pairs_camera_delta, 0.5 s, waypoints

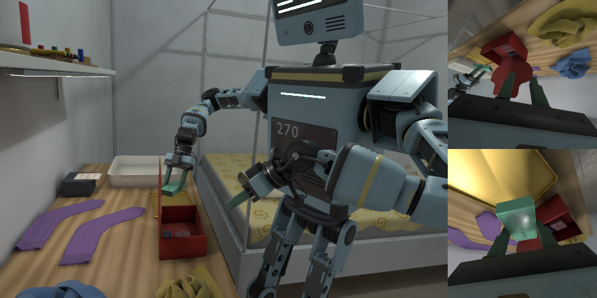R -199 142 1070, -22 94 -25, 95 15 -28, 54. L 27 131 678, -68 56 47, -46 18 -87, 32. Base. Camera 523, 7 -97 -24

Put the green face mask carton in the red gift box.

R: position x=+30 y=+7 z=-32 rotation rx=-2.4 ry=+28.7 rz=+7.2 grip=-2 | L: position x=+0 y=+0 z=+0
